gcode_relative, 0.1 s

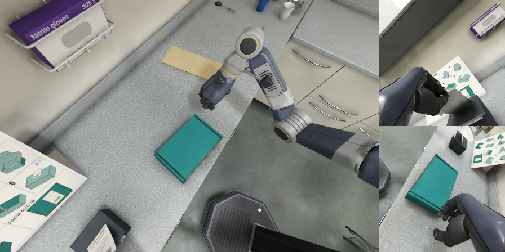R 498 -385 163, -5 -24 -97, 43 87 -24, 25, tips 15 27 124, 21 67 126, 4 67 125, -12 68 122, -27 70 109. L 607 172 155, 78 -17 -60, -59 13 -80, 0, tips 16 -42 122, 21 -51 126, 2 -50 124, -11 -44 119, -27 -49 109. Base. Camera 499 -27 694, 9 -39 -91, -93 -37 6

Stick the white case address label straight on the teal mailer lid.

T1 G91 G1 X0.0 Y0.0 Z0.0 A0.0 B0.0 C0.0 S24.7
T2 G91 G1 X0.5 Y0.1 Z7.6 A0.1 B1.8 C-0.2 S0.4
